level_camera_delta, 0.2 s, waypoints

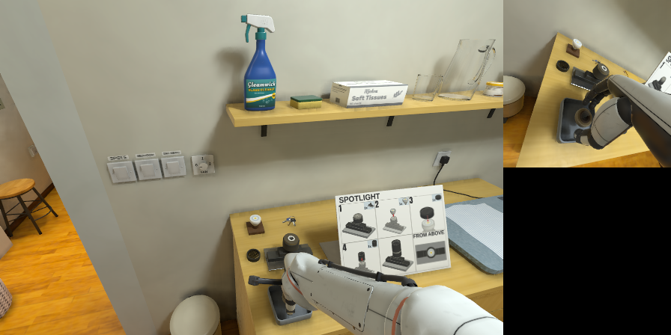R 118 665 429, 0 100 0, 20 0 98, 64, tips 21 24 177, 34 108 178, 9 109 178, -14 58 89, -31 56 81. Base. Camera 1599, 0 48 88, 100 0 0

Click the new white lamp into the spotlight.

R500488500500499500501t500500500i500500500m500500500r500500503l501500502 B500500500
